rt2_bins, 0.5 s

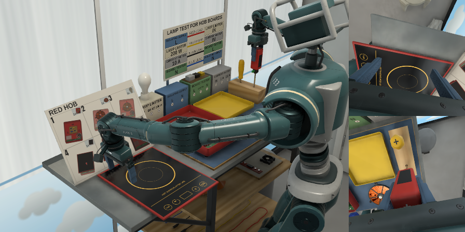R 360 -653 243, -1 0 -100, -34 -94 1, 42. L 558 339 122, -6 -17 -98, 94 -35 0, 110. Base. Camera -119 1390 986, 37 -81 -46, -91 -41 0

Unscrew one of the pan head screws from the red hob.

0 143 186 158 128 128 128 181 128 128 128 128 128 128 0 128 128 128
